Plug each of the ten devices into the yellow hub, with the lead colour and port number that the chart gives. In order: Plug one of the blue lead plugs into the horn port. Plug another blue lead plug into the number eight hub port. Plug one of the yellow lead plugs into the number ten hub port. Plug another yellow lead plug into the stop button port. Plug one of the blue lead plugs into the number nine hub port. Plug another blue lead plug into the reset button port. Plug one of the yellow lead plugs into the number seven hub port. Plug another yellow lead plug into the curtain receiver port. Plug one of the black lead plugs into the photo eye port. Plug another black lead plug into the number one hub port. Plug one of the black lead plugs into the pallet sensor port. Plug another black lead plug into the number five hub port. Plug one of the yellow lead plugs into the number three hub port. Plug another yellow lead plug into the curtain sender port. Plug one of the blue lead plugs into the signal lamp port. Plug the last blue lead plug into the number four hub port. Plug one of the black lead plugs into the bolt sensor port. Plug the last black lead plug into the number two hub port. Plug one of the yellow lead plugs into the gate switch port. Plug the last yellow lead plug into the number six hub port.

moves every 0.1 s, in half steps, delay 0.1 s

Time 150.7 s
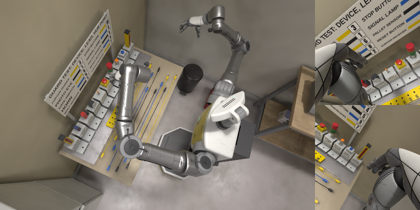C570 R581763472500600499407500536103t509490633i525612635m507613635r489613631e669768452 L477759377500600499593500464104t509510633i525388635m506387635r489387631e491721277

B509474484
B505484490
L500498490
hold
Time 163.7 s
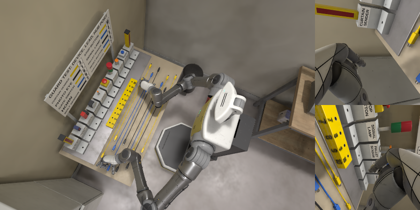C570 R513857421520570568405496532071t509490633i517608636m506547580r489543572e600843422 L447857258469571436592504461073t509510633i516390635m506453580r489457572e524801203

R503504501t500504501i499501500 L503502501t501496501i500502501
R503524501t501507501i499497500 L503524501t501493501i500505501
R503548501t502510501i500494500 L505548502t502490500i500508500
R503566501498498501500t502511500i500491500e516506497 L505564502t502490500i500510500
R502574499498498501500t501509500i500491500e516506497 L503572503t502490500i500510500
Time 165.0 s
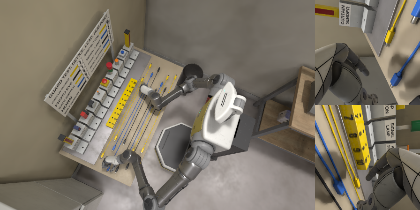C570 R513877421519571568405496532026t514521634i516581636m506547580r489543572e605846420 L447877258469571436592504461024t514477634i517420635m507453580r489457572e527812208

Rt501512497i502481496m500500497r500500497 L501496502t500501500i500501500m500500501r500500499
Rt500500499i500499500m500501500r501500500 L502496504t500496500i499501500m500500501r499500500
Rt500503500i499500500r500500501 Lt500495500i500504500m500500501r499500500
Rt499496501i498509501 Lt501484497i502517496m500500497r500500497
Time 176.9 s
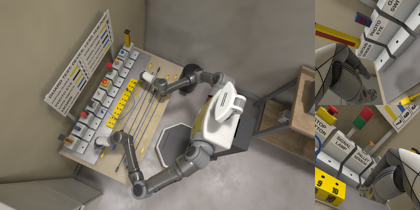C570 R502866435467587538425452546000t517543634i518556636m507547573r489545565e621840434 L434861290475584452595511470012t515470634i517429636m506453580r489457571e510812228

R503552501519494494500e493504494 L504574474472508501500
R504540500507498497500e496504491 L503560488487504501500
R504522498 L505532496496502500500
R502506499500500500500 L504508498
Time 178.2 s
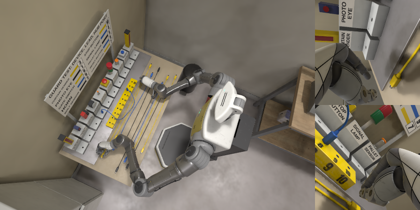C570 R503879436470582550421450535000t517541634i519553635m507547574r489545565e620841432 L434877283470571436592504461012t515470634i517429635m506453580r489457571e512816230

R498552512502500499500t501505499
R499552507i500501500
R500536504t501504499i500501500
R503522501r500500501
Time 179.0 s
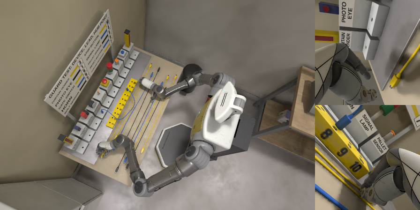C570 R503890440471581550420450534000t517541634i519554635m507547574r489545566e621841432 L434877283470571436592504461012t515470634i517429635m506453580r489457571e512816230

R518500538t506529488i505476487m500500499r500500499
R513500525t507535484i505470482m500500497r500501497
Rt506530487i503475486
Rm500500497r500501497
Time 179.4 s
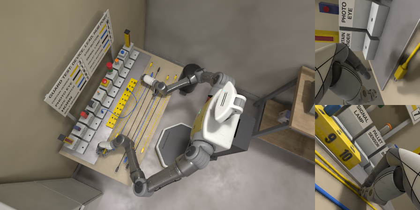C570 R506891446471581550420450534000t517544634i518553635m507547573r489545565e623840434 L434877283470571436592504461012t515470634i517429635m506453580r489457571e512816230

Rt506529487i506472485m500500497r500501497
Rm500500497
Rt506530486m500501498
Rt504531486i506471485m500501498
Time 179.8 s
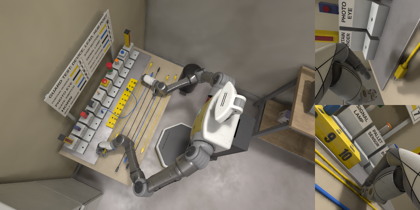C570 R506891446471581550420450534000t518544634i518554635m507548569r489546561e623840434 L434877283470571436592504461012t515470634i517429635m506453580r489457571e512816230

Rt504531485i506470484
Rt504531485
Rt504531485i507468483
Rt503524490i505475488r500500499
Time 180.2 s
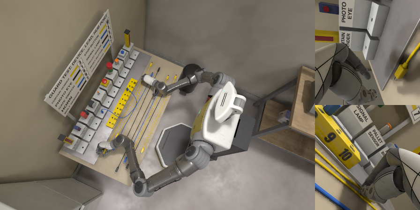C570 R506891446471581550420450534000t518546634i518555636m507549568r489546561e623840434 L434877283470571436592504461012t515470634i517429635m506453580r489457571e512816230

Rt502516494i503483493m500500499r500501499
R500494500502500495500t501513495i502486494m500500501r500501500 L503498503
R498484501506502484500t500503498i501498498m500499505r500498504 L503498507
R498476501509506475500t498490500i499511500m500498509r500496510 L505498511
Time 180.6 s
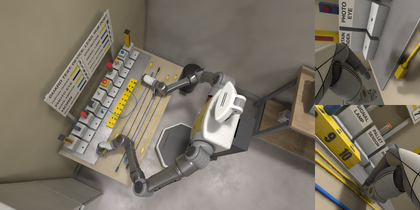C570 R506890446473582551419452534000t518544634i518555635m507548568r489547560e622840435 L434877283470571436592504461012t515470634i517429635m506453580r489457571e512816230

R496468502512508467500t498486500i498518501m500500507r500498508 L507498512
R496466502512508462500i498513500m500500503r500499506e444488506 L508498514
R495466504513508460500i499507500m500500502r500500503 L506498515
R498470510513508460500m500500502 L506498515
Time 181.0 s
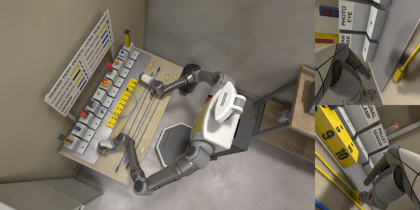C570 R506884447496581559411470535011t515532634i516570636m507548576r489544570e612838436 L435877286470571436592504461012t515470634i517429635m506453580r489457571e512818232

R497472514514508461500m500500502 L508498514
R498474516512506467500m500500502 L508498514
R499478518508506473500m500500502 L507498512
R502486514506504482500m500500502 L506498508
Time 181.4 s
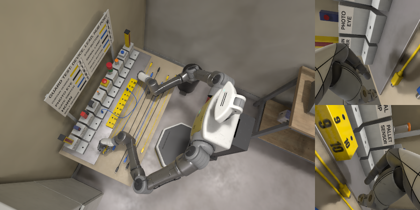C570 R506879450517574565408489537012t515530634i516571635m507547578r489544571e604836436 L436877289470571436592504461012t515470634i517429635m506453580r489457571e511818234

hold
hold
hold
hold
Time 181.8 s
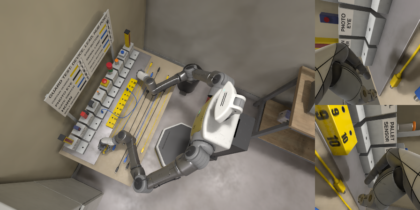C570 R506877452524571566408496539012t515530634i516571635m507547580r489544571e601835436 L437877290470571436592504461012t515470634i517429635m506453580r489457571e511819235

R500526500502506499500 L501526502498496501500e497508519
R500554500502510499500 L501554502498494501500
R500556500500508500500 L502556504
R502540499 L503542501500498500500
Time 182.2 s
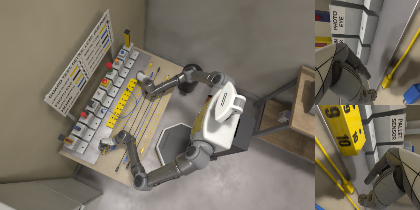C570 R506885452528570565410496543012t515530634i516571635m507547580r489544571e599836433 L437885290471570435593504463012t515470634i517429635m506453580r489457571e512821238

R504526498 L504526500
R506516499 L506514498501500502500
R512508497 L510506498
R515504494 L514504496
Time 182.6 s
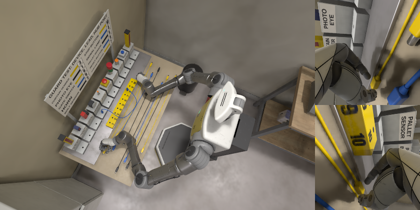C570 R507890452528571565410496543012t515530634i516571635m507547580r489544571e599838431 L437890290471570435593505464012t515470634i517429635m506453580r489457571e514824240

R513506495e503500503 L513506495
R512508497 L511508495
R506506499 L507506497
hold
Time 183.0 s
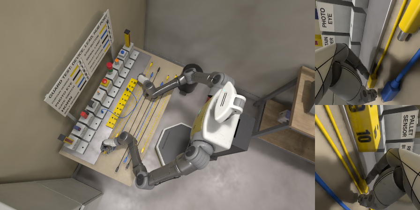C570 R509892451528571565410496543012t515530634i516571635m507547580r489544571e601838431 L439892289471570435593505464012t515470634i517429636m506453580r489457571e515825239

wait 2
Rt500503500i500496500 Lt500498500i500503500
Rt501505500i500495500 Lt501496500i500505500
Ri501495500 Li500505500
Rt501504500i501494500 Lt500497501i500506500
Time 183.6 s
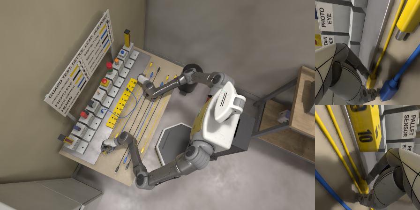C570 R509892451528571565410496543007t516534634i516567636m507547580r489544571e601838431 L439892289471570435593505464008t516467634i517432636m506453580r489457571e515825239

Rt501504500i501495500 Lt500497501i500506500
Ri500494500 Lt501497500i501506500
Rt500501500i500497499 Lt500499500i500503500
Rt501514496i502484495m500500499r500500499 Lt501487496i502513495m500500499r500500499
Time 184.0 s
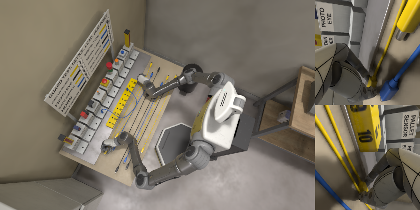C570 R509892451528571565410496543004t516536635i517564636m507547580r489544571e601838431 L439892289471570435593505464004t516465635i517437636m506453580r489457571e515825239

Rt503527490i505472488m500500496r500500497 Lt503474490i505525488m501500497r500500497
Rt504535484i507465482 Lt504465484i506532483m501500496
Rt504535484m500500497r500500497 Lt504466485i506530484r500500497
Rt504534484m500500497r500500497 Lt504466485i506531484m500500497r500500497
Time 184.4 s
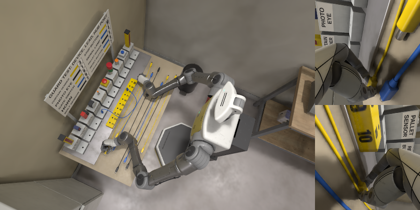C570 R509892451528571565410496543001t516537634i518562636m507547576r489544568e601838431 L439892289471570435593505464001t516464634i517439635m507453577r489457568e515825239

Rt504534485m500500497r500500497 Lt504467485m500500497r500500497
Rt504534484m500500497r500501497 Lt504467485m500500497r500500497
Rt504534484m500500497r500501497 Lt504467485m500500497r500499497
R506486498t504534484m500500497r500501497 L510478502502500499500t504467485m500500497r500499497
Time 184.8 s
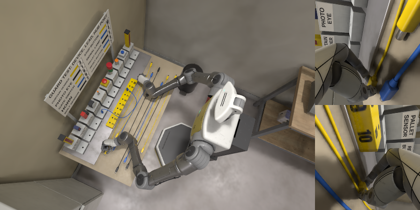C570 R509892451528571565410496543001t516537634i517562636m507548573r489544564e601838431 L439892289471570435593505464001t516463634i518439635m507453573r489457565e515825239

R508466492497502503500t504534484m500500497r500501497 L522444506504498500500t504467485m500500497r500499497e494482481
R514444487489506511500t504534484m500500497 L542414506513496501500t504467485m500500497r500499498e499476461
R525430483480508519500t504534484m500501497r500501498 L562398504528492499500t504467485m500499497e511478445
R535428481473510524500t504534484r500501499 L581396502536488498500t504467485r500499499e524486440
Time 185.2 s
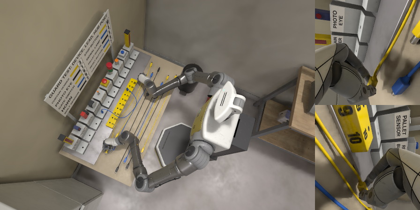C570 R511884449525576560411493546001t516538634i517562636m507548569r489545561e606838433 L446880291472575440594507466001t516463634i518439635m507453570r489455561e516821230

R542430482472512527500t504534484 L594402506538486497500t504467485m500499498r499498499e532492447
R549434481472514527500t504534484 L588412528538486497500t504467485e527506476
R550440479472514527500t504534484 L569424560538488497500t504467485e512524517
R550444479472512525500t504534484 L547442591538488497500t504467485e498540555
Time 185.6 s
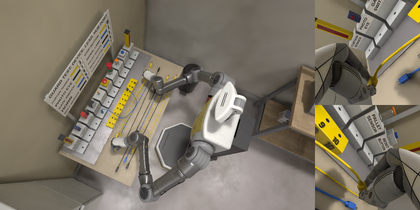C570 R519870443512590541418486555001t516538634i517562636m507549568r489546560e619840435 L464860296478590463596514477002t516463634i518439635m507452568r489453560e522822224

R550442479472512525500t504534484 L526456613538486497500t504467485e490546583
R537440475471512528500t504534484 L511466622539486499500t504467485e487542597
R514438472471512528500t504534484 L500474622539488499500t504467485e490538598
R486444473472512525500t504534484 L493482622540488498500t504467485e493534596
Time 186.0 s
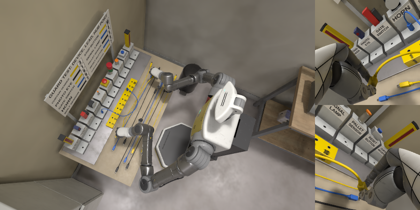C570 R527858437495598520426483565001t516538634i517562636m507549568r489546560e629842432 L469852321482598488598517491002t516463634i518439635m507452567r488453560e520831243

R455458482472512525500t504534484 L487486623540488498500t504467485e497528595
R435474491472512527500t504534484 L483490623541490500500t505467485e501522593
R430484495472512527500t504534484 L480494622541490500500t505467485e505518589
R429490497472512527500t504534484 L479494620541488500500t505467485e507516588
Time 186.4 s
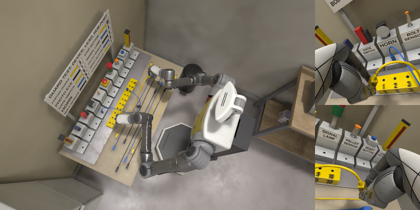C570 R516850433477597500435485575001t516538634i517562636m507549568r489546560e621845426 L466850349484597516599515504002t516463634i518439635m507452567r488453560e520836264

R430496499471512530500t504534484 L479496620541488500500t505467485e511512587
R429506502471512530500t504534484 L477500620542488502500t505467485e513508586
R430514504473512529500t504534484 L477502621542488502500t505467485e511500582
R437528505473512529500t504534484 L475506619541488500500t505467485e488480568
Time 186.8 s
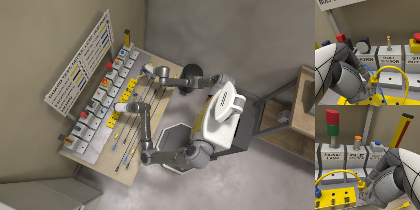C570 R499850433458589483445490583001t516538634i517562636m507549568r489546560e614848419 L461849376483589542598511517002t516463634i518439635m507452567r488453560e522837283

R447544509471512530500t504534484 L472514618541490500500t505467485e474466561
R459560511474512526500t504534484 L466532604538490501500t505467485e487474562
R470570511481510521500t504534484 L457558583531492502500t505467485e508486564
R482570508488506514500t504534484 L459576557520496500500t505467485e515494556
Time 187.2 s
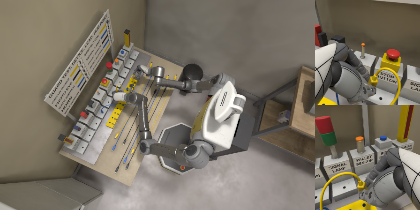C570 R487860435440575471453497588001t516538634i517562636m507549568r489546560e613851410 L454854402480575563596503527002t516463634i518439635m507452567r488453560e520832297

R489562505t504534484 L470584526509498501500t505467485e514496542
R496550502t504534484 L481578506t505467485e513500525
R499536498t504534484 L490560498t505467485e510500518
R501524497t504534484 L497538493t505467485
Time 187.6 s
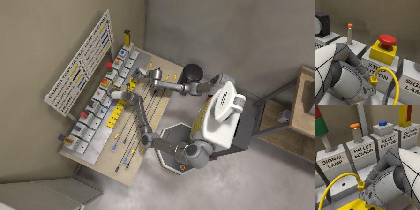C570 R485871437437571469455499589001t516538634i517562636m507549568r489546560e613852408 L448869409479571567596502529002t516463634i518439635m507452567r488453560e522832303

Rt504534484 L501516493t505467485
Rt504534484 Lt505467485
Rt504534484 Lt505467485
Rt504534484 Lt505467485
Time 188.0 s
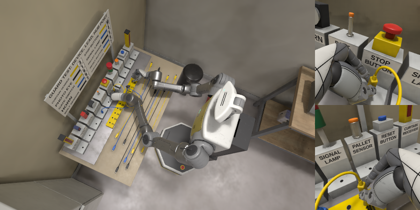C570 R485875437437571469455499589001t516538634i517562636m507549568r489546560e613852407 L448874408479571567596502529002t516463634i518439635m507452567r488453560e523832304

Rt504534484 Lt505467485
Rt504534484 Lt505467485
R500496496t504534484 L500498496t505467485
Rt504534484 Lt505467485
Rt504534484 L500498496t505467485
R501496497t504534484 Lt505467485
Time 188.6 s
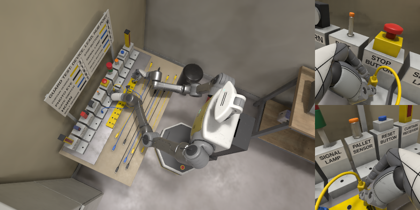C570 R484874436437571469455499589001t516538634i517562636m507549568r489546560e613852406 L447875408479571567596502529002t516463634i518439635m507452567r488453560e523832304

Rt504534484 Lt505467485
Rt504534484 Lt506467485
R502502499t504534484 L503500497t506467485
R502506499t504534484 L504506498t506467485
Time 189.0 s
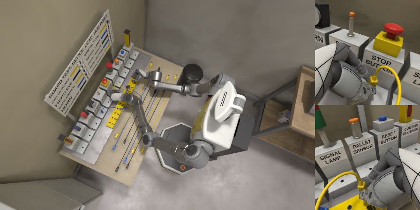C570 R484874436437571469455499589001t516538634i517562636m507549568r489546560e613852406 L447875408479571567596502529002t516463634i518439635m507452567r488453560e523832303

R502510499t504534484 L504512498t506467485
R501512497t504534484 L501514497
R501514497t504534484 L500514496
R501512497t504534484 L501512497
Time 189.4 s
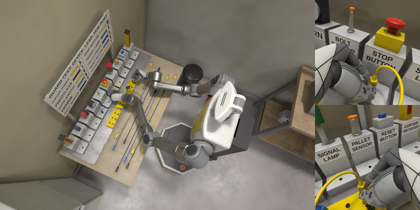C570 R484878437437571469455499589001t516538634i517562636m507549568r489546560e613853405 L448878408479571567596502529002t516463634i518439635m507452567r488453560e524832304

R501506497t504534484 L501508497
Rt504534485
Rt504534485 L501502497
Rt504534485
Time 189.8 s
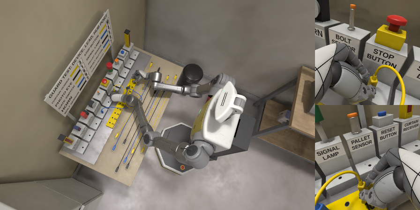C570 R485878436437571469455498589001t516538634i517562636m507549568r489546560e613853405 L448879408478571567596502529001t516463634i518439635m507452567r488453560e524832305

R501502497t504534484 L501504497
R502508499t504534484 L501510497
R502516499t504534484 L501516497
R501520497t504534484 L501520497
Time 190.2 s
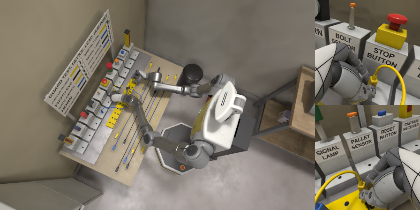C570 R485879437436571469455498589001t516538634i518562636m507549568r489546560e613853405 L448880408478571567596502529001t516463634i518439635m507452567r488453560e525832305

R501522497t504534485 L502522499
R499522498t504533485 L500520500
Rt504533485
Rt504533485 Lt504468486
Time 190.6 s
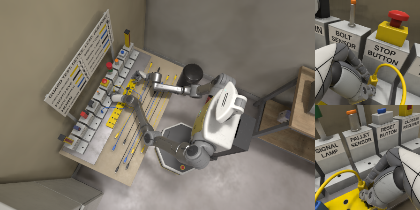C570 R485881436436571469455498589001t516538634i518562636m507549568r489546560e612853404 L448881408478571567596502528001t516462634i518438636m507452567r488453560e525832306

Rt504533485 Lt504468486
Rt504533485 Lt504468486
R502510499t504533485 L501512497t504468486
R502500499t504533485 L501502497t504468486
R501490497t504533485 L501492497t504468486
R501490497500500500500t504534485 L502492499500500500500t504468485
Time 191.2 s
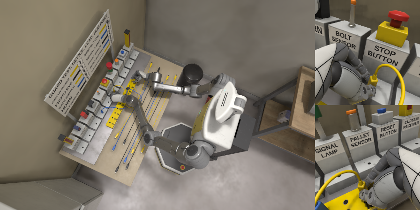C570 R484880437437571469455499589001t516538634i517562636m507549568r489546560e613853404 L447881408479571567596502529001t516463634i518439635m507452567r488453560e525833305

Rt504534485 L504492498t504467485
Rt504534485 Lt504467485
Rt504534484 Lt504467485i506532483
Rt503525490i505475489 Lt503476491i504523490
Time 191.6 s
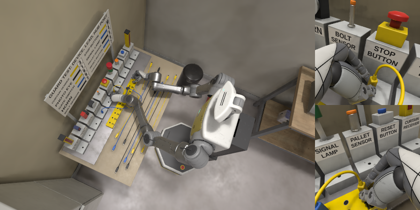C570 R484880437437571469455499589001t516537634i517562636m507549568r489546560e613853404 L447881408479571567596502529001t516463634i518439635m507452567r488453560e525833305

Rt501507498i501492498 L503496497t501493498i501507498
R504496498t500499500i500501500 Lt500501500i501500500
L503498497i501499500
Lt500501500
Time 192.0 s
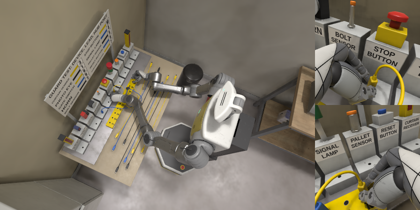C570 R484880437436571469455498589004t516536634i517564636m507549568r489546560e613853404 L448880408478571567596502528004t516465634i518437636m507452567r488453560e525833305

Rt500499500i500500499 Li500500499
R502498499t500497499i500502499 L502494495t500503499i500498499
R506490499t499494499i499507499m500500502r500499504 L503480488t499506499i499493499m500500502r500502503
R512476502t498492500i499510500m500499508r500499506 L508462479t498508500i498488499m500501507r500501505e487502471
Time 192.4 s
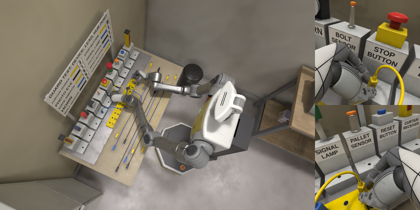C570 R485879437436571469455498589008t516533634i517567635m507549568r489546561e613853405 L448879407479571567596502528009t516467633i518433635m507452568r488453561e525833304

R519462505t498491500i499511500m500499505r500499506e511494521 L512436467t499509500i499489500m500501506r501501506e482504453
R523450508503500497500m500497505r500499506e513492531 L512414458496500500500t499505501m499500507r501501506e478502448
R524440509516494487500i500503500m499499504r500499505 L512400451481506502500i500498501m499500506r500501505e464488452
R521432508527488477500t500499500m499500506r500499504 L512402443464512502500m500500506r500502504e451472458
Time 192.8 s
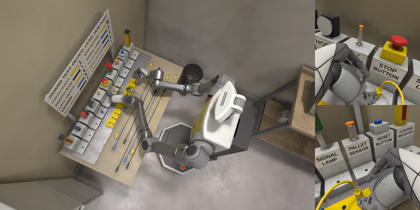C570 R489869439440575472454496589021t514524634i516577635m507546575r489544569e616851411 L450862399479574563596504527022t514476634i517422635m507453576r489455568e520834292

R520432507533484471500r500499502 L510426422455514502500r500501503e448468450
R520432507534484468500 L508452401452516501500m500500502e454470437
R525436509536484467500 L507472388451516501500e459472428
R533442512536484467500m500500501 L507484384451516503500e463472429
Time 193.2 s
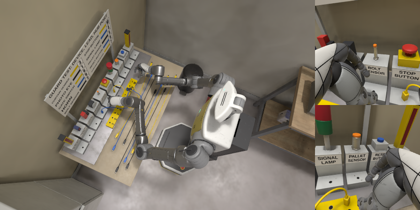C570 R494857441458589485444487582022t514524634i516578635m506547579r489543571e614847422 L452852382482589541598512515021t514475635i516423636m507453580r489456571e512829283

R543458519535484465500 L507492384451516501500e469470428
R550474525535484465500 L505496385451516501500e473468431
R556490528534484468500 L505500385451514501500e477466431
R556500528534484468500 L505504385451514501500e480466432
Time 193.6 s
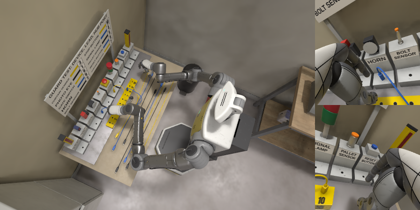C570 R505851447481598507432482571022t514524634i516578635m507547580r489543571e613839434 L453851356482598510598518499021t514475635i516423636m507453580r489456571e506824267

R555510527535484465500 L505506385451516501500e484466433
R551520524535484465500 L505512385451516501500e489466433
R548534521534486468500 L505518385451514501500e494468435
R543546519534486468500 L504524387451514501500e498470440
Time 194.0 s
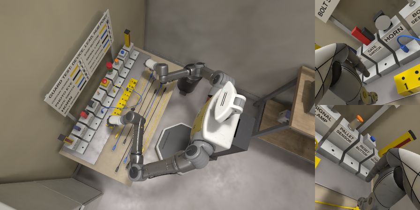C570 R517854453502595532420483557022t514524634i516578635m507547580r489543571e618833443 L454853330479595478597517481021t514475635i516423636m507453580r489456571e503817251

R534554514534486468500 L505536389451514501500e502472443
R525562509534484468500 L507548395451514503500
R517568504534484468500 L506566406451514503500
R511566500533486471500 L504580422455512502500
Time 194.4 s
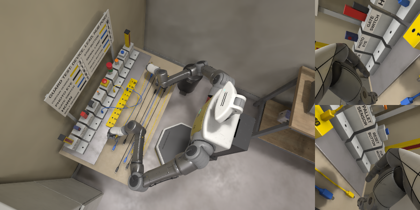C570 R524868458521578559410492542022t514524634i516578635m507547580r489543571e620831445 L454864304472579445593508464021t514475635i516423636m507453580r489456571e505811236

R506556499521492482500 L503578451472508501500
R504542498 L503564477e510516502
R504522500 L505534491
L504508498
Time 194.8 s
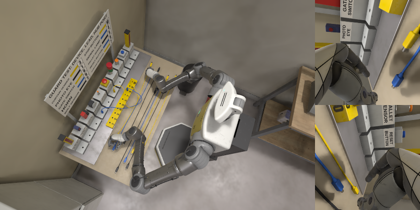C570 R525877458525570567408496539022t514524634i516578635m507547580r489543571e619833443 L454877297469571437592504460021t514475635i516423636m507453580r489456571e507814235

R502498499
hold
hold
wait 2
L503498501
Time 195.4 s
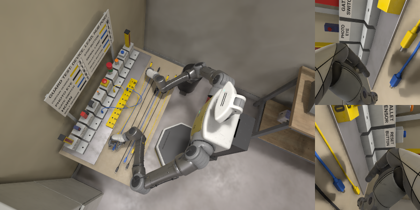C570 R525877458524571566408495539022t514524634i516578635m507547580r489543571e619833443 L455877297469571437592504460021t514475635i516423636m507453580r489456571e507814235

hold
hold
R502504499 L500504500t500498500i500501500
R500532500t500503500i500496500 L500530500498502501500t501495500i500505500
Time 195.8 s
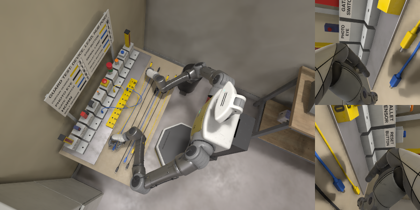C570 R525877458524571566408495539022t514524634i516578635m507547580r489543571e619833443 L455877297469571437592504460021t514475635i516423636m507453580r489456571e507815236

R498560501t501504500i500495500e492508486 L501558497t501494500i500506500
R499562498500498500500i500495500 L501562497t501494500i500506500
R500548500500498500500t501503500i500494500 L500548500t501495500i500506500
R502532499t501503501i500495500 L503530501t501496500i500506500
